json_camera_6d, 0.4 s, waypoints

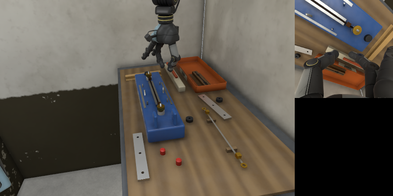R 81 -143 886, 6 85 53, -59 -40 70, 28, tips 0 -27 176, 30 122 159, 0 24 178, -30 125 157. Camera 455, -7 -86 -50
{"arm": {"position": [0.081, -0.143, 0.886], "rotation": [-0.806, 0.354, -0.475, -0.589, -0.400, 0.702], "gripper": 0.028, "thumb": [0.000, -0.027, 0.176], "index": [0.030, 0.122, 0.159], "middle": [0.000, 0.024, 0.178], "ring": [-0.030, 0.125, 0.157]}}

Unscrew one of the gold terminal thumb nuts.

{"arm": {"position": [0.003, -0.136, 0.879], "rotation": [-0.988, 0.134, -0.081, -0.138, -0.496, 0.857], "gripper": 0.028, "thumb": [0.000, -0.027, 0.176], "index": [0.030, 0.126, 0.156], "middle": [0.000, 0.023, 0.178], "ring": [-0.030, 0.125, 0.157]}}
